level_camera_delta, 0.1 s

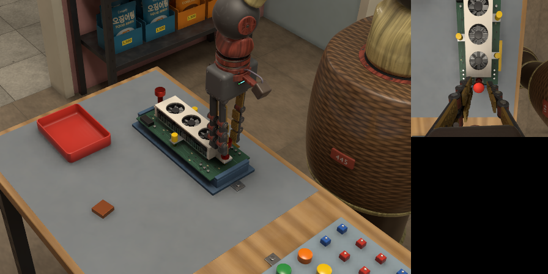R 65 781 932, -1 100 1, 74 0 67, 33. Camera 885, 2 64 77, 100 -3 0

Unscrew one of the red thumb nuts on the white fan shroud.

R499499500499565500480
